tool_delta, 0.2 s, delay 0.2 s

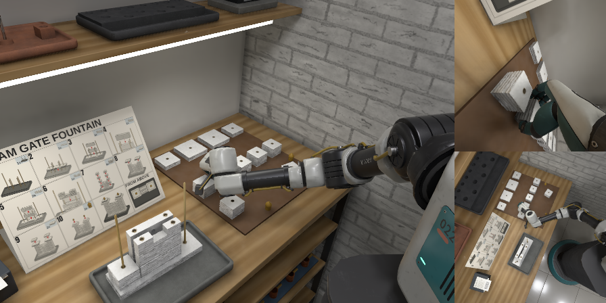R 18 742 941, 40 83 40, -71 0 71, 49, tips 16 14 125, 21 78 126, 4 78 125, -13 78 122, -27 75 109. Base. Camera 1575, 3 56 83, 100 -6 0

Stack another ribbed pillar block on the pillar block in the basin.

R495500492500500500484t501521496i500487498m500491498r500496499l500498500 B500500500
